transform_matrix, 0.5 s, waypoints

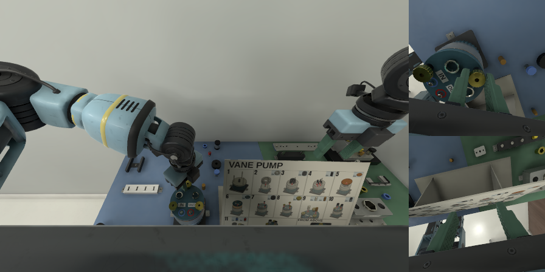R 325 -331 321, 0 0 -100, -1 -100 0, 60. L 319 55 162, 0 -2 -100, 78 -62 1, 25. Base. Head 0 46. Camera 94 0 622, 70 0 -72, 0 -100 0
right matrix: 1.000 -0.012 -0.003 0.325 -0.012 -1.000 0.002 -0.331 -0.003 -0.002 -1.000 0.321; gripper: 0.060
left matrix: 0.622 0.783 -0.003 0.319 0.783 -0.622 -0.015 0.055 -0.014 0.007 -1.000 0.162; gripper: 0.025
base: 0.000 0.000 0.000
head: 0.000 0.800

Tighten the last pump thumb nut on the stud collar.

right matrix: 1.000 -0.012 -0.003 0.324 -0.012 -1.000 0.002 -0.330 -0.003 -0.002 -1.000 0.321
left matrix: 0.977 -0.215 0.000 0.320 -0.215 -0.977 -0.011 0.057 0.002 0.011 -1.000 0.162; gripper: 0.021
